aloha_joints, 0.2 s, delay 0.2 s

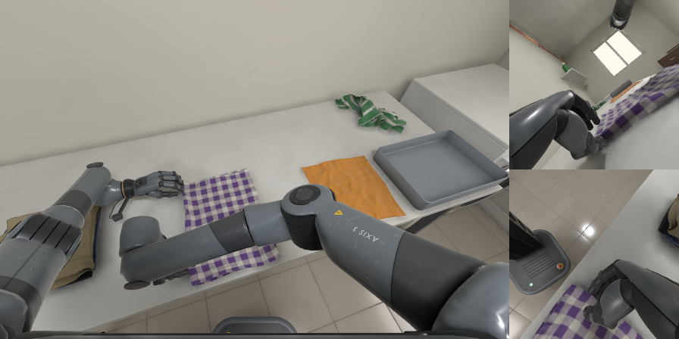R joints 62 -11 -95 75 60 -78 -3, 300 192 836, 19 -62 -77, -23 73 -64, 21, tips 17 28 124, 25 65 125, 6 65 125, -14 66 121. L joints 34 36 -21 27 133 -87 -116, 556 276 837, 22 -67 -71, -21 68 -70, 21, tips 17 -28 124, 25 -66 124, 6 -65 125, -14 -66 121. Torso joints 755. Base. Head 0 52. Camera 125 0 1504, 62 0 -78, 0 -100 0
[0.594, 0.635, -0.361, 0.476, 2.316, -1.514, -2.022, 0.22, 0.017, -0.028, 0.124, 0.025, -0.066, 0.124, 0.006, -0.065, 0.125, -0.014, -0.066, 0.121, 1.091, -0.190, -1.652, 1.317, 1.056, -1.370, -0.051, 0.22, 0.017, 0.028, 0.124, 0.025, 0.065, 0.125, 0.006, 0.065, 0.125, -0.014, 0.066, 0.121, 0.755, 0.000, 0.000, 0.000, -0.001, 0.902]

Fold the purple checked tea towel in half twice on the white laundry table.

[0.613, 0.646, -0.342, 0.422, 2.293, -1.556, -2.037, 0.24, 0.017, -0.028, 0.124, 0.025, -0.067, 0.124, 0.006, -0.066, 0.125, -0.014, -0.067, 0.121, 1.063, -0.136, -1.624, 1.389, 1.020, -1.273, -0.061, 0.23, 0.016, 0.027, 0.124, 0.025, 0.066, 0.125, 0.006, 0.066, 0.125, -0.014, 0.066, 0.121, 0.755, 0.000, 0.000, 0.000, -0.003, 0.902]
